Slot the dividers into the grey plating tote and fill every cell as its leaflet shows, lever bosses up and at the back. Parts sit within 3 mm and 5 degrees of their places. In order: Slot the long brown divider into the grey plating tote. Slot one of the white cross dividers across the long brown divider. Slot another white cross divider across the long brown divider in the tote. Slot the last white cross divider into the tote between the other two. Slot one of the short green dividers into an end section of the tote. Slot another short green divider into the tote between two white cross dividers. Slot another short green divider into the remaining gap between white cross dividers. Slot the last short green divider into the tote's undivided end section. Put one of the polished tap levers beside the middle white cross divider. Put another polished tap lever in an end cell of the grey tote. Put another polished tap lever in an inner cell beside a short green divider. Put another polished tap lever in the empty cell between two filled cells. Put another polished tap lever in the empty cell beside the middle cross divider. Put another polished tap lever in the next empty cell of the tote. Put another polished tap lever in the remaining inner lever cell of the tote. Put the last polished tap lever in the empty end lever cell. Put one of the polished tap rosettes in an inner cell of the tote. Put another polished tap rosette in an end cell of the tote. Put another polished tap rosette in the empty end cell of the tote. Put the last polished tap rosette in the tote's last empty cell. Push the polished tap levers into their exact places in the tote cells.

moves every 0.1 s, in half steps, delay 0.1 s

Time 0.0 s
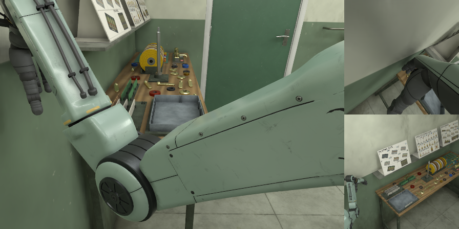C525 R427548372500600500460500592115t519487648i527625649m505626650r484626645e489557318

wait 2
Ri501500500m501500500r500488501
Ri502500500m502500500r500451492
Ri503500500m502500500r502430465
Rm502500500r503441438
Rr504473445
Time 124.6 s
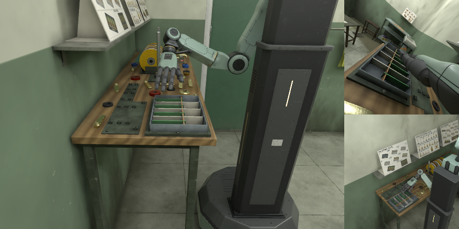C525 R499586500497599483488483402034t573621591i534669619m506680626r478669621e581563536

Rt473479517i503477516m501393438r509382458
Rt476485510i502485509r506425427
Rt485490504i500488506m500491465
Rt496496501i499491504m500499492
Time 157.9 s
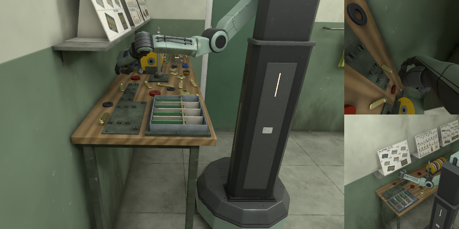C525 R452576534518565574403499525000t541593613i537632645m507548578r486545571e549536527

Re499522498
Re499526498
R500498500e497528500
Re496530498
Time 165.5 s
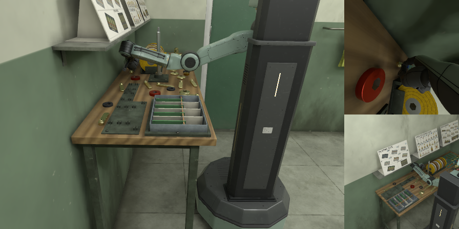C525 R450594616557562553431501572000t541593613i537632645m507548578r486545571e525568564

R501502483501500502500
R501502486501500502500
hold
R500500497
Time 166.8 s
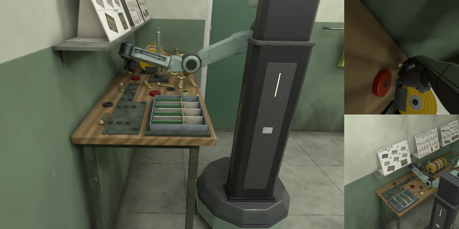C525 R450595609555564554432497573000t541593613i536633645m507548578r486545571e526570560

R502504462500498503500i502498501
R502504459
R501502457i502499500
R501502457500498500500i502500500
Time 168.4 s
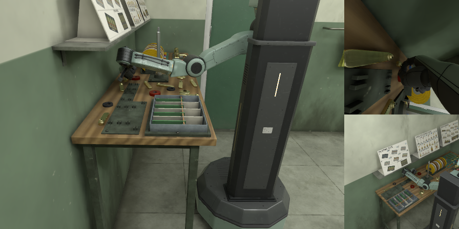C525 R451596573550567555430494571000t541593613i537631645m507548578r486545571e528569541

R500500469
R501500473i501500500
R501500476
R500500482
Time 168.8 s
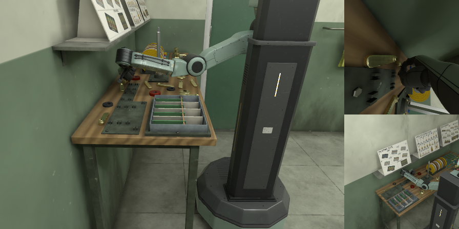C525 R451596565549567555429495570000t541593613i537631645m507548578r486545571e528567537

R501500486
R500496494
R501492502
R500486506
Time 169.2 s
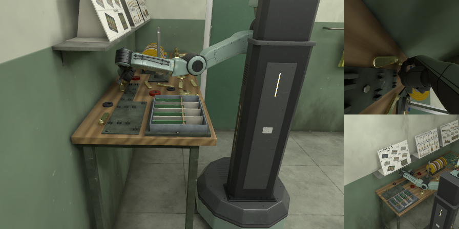C525 R451595562550567555429495570000t541593613i537632645m507548578r486545571e528565536

R500484506i499500500
R500482503
R501486502
R500492500
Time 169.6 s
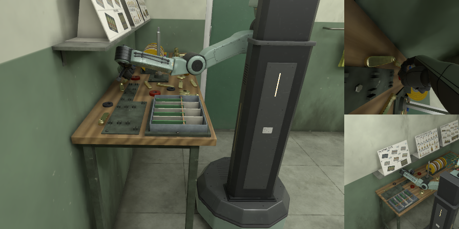C525 R451593563550567555429495570000t541593613i537631645m507548578r486545571e528565536

hold
hold
R506488482514494504500
R511476460525486508500
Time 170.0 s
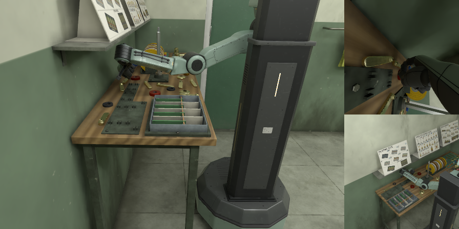C525 R451591563550567555429495570000t541593613i537631645m507548578r486545571e527565536

R517464439532478513500
R519454432530472514500
R514460449508472509500
R510470471484474506500
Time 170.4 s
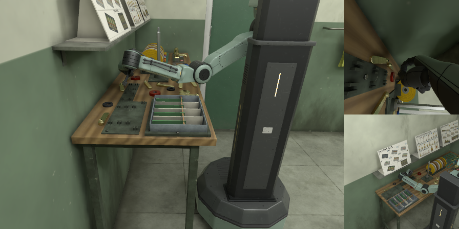C525 R453583552534558574420476556000t541593613i537631645m507548578r486545571e536575527

R507474484473474505500
R504478492466474503500
R500482500457478499500
R498488507458482496500
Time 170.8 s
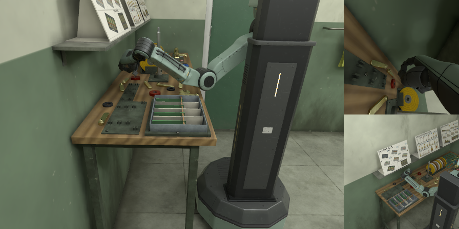C525 R453578547517572567411482542000t541593613i537631645m507548578r486545571e540583529

R496494511468488496500
R498496507479494497500
hold
R500498500497500500500
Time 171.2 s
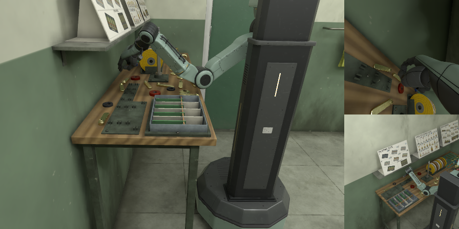C525 R452577548513586549407493536000t541593613i537631645m507548578r486545571e538582534

R500500500
hold
R500502500
hold
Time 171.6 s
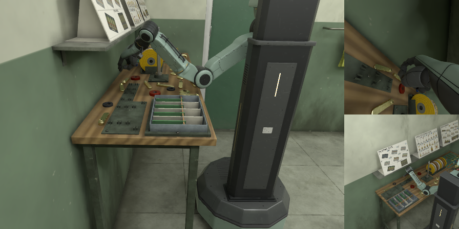C525 R452577548513587548407494536000t541593613i537631645m507548578r486545571e537582535

hold
Re503496500
Re507494502
Re508492504
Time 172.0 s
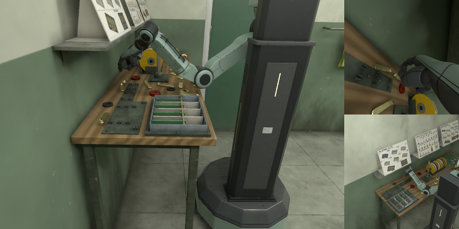C525 R452577548513587548407494536000t541593613i537631645m507548578r486545571e538581535

Re508492504
Re511490504
Re511486504
Re512484505
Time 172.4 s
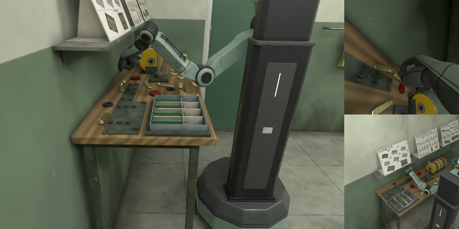C525 R452577548513587548407494536000t541593613i537631645m507548578r486545571e539579535

R500502500e514484504
Re514482504
Re515480506
Re515480506
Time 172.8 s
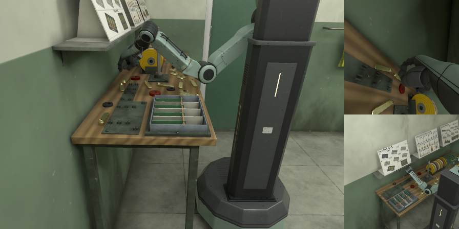C525 R452577548513587548407494536000t541593613i537631645m507548578r486545571e542575536

Re515480506
Re515478506
Re515476506
Re515476506
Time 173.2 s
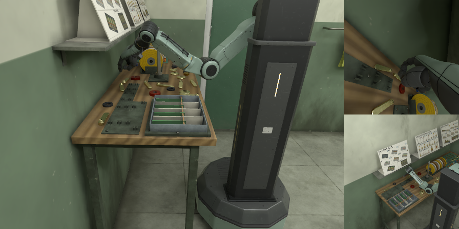C525 R452577548513587548407494536000t541593613i537631645m507548578r486545571e545570537

Re515476506
Re514476504
Re512476505
Re512476505
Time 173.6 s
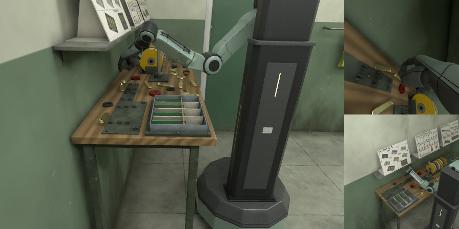C525 R452577548513587548407494536000t541593613i537631645m507548578r486545571e548565538

Re512474505
Re512472505
Re512472505
Re511472504
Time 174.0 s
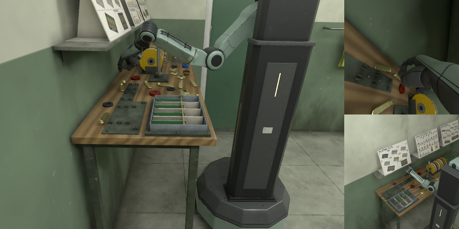C525 R452577548513587548407494536000t541593613i537631645m507548578r486545571e550559539

Re511472504
R500498500e511472504
Re511472504
Re508474504
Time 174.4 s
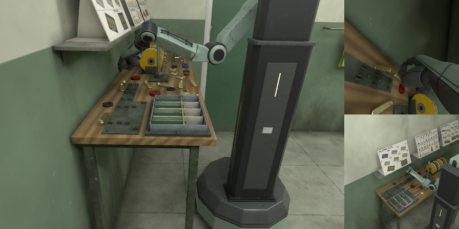C525 R452577548513587548407494536000t541593613i537631645m507548578r486545571e552552540

Re507480502
Re507484502
hold
R500496500e504490502
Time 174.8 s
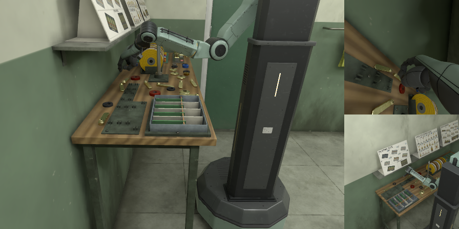C525 R452577548513587548407494536000t541593613i537631645m507548578r486545571e554547540

Re503492500
hold
hold
hold
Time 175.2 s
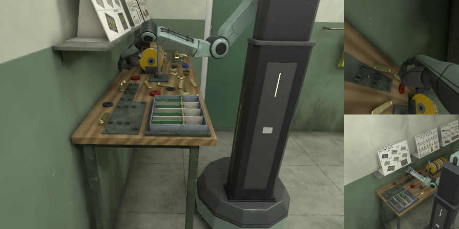C525 R452577548513587548407494536000t541593613i537631645m507548578r486545571e554546541

hold
Rt500493508i498500501
Rt497471526i492498502m500501503r500500501
Rt489429538i490495503m501501506r500501504
Rt485415527i487494502m501503510r500502507
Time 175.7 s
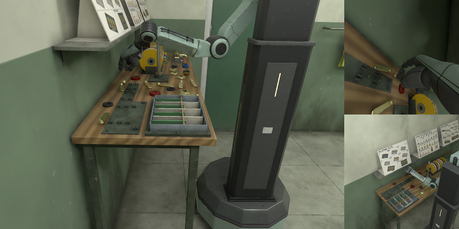C525 R452577548513587548407494536000t540576631i531631647m507549579r486545572e554546541

Rt483429508m501503508r500503507
Rt488457496i494498500m500503505r500502505
Rt493479496m500502503
hold
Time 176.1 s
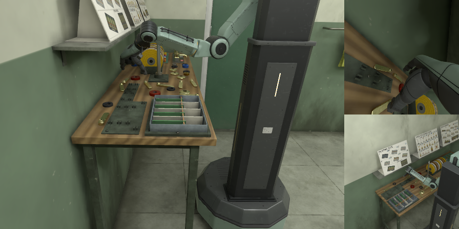C525 R452577548513587548407494536077t521492649i520625648m508552589r486548579e554546541

hold
R500500500t500502500i500497501
R498504501497496500500t500505501i500490502
R494508502493492501500t500508501i500487502
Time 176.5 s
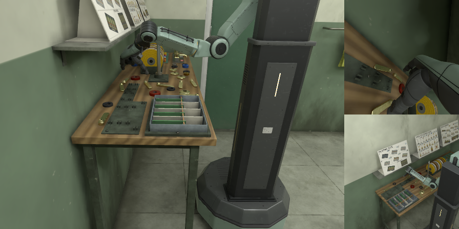C525 R452577548513587548407494536080t520489648i520624649m508553590r486548580e554546541

R491510502493490501500t500510501i500487501
R490510501493490501500t500511500i500489500
R490512501490488501500t500511500i500490500
R486516502487484500500t500510500i500490494
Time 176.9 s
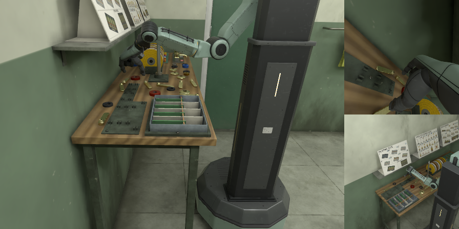C525 R450580548509590543404496529059t520501649i520606650m508553590r486548580e555547543

R484518503484484500500t500509498i500490488
R484518503484482500500t500510492i501491484
R483522504484480500500t501511484i502491486
R480526501482478500500t502510482i502496492
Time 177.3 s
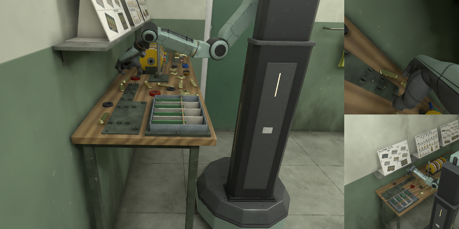C525 R447583548505593536402498518041t520513646i520593638m508553590r486548580e556549547

R477526504480476501500t502508488i501496497
R477524504478476502500
R480522504480478501500t500503499
R483520504483480501500i500499500
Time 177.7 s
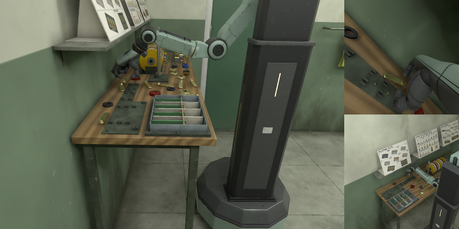C525 R441590548499598521400500499026t522525629i522587630m508553590r486548580e556549553

R481520503483480501500t500500501
R481520503484482500500t500501499i500497499m500500499r500500499
R484516503487484500500t500501500i500499500r501500500
R487514503487486500500r501500500
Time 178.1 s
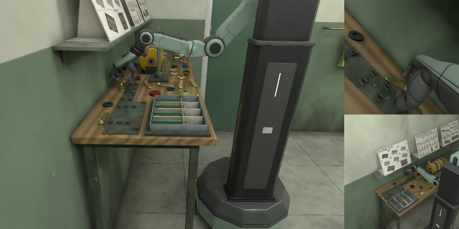C525 R437594548497599510401499484024t522526629i522585630m508553589r486548579e553548558

R490514501487488500500r500500501
R491512502490490501500i500501500m500500501r499500500
R491508502493494501500
R494504502496496501500
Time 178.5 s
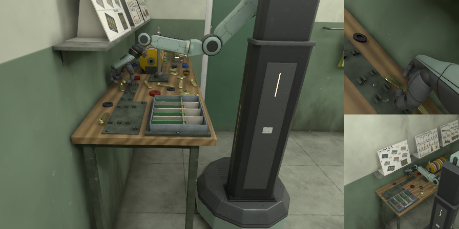C525 R435597548497600502403497476023t522527629i522586630m508553590r486548580e551546561

R498504501497496500500
R497504500497496500500
hold
hold
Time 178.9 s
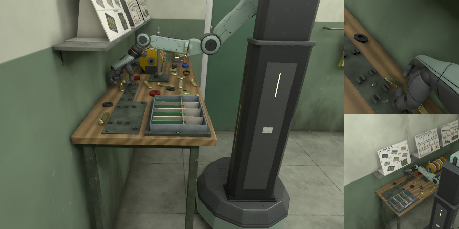C525 R434599548497600499404497473024t522527629i522586630m508553590r486548580e549545562

hold
hold
R500508500t500504499i500497500
R500518500t500505499i500495500
R500518500t500505500
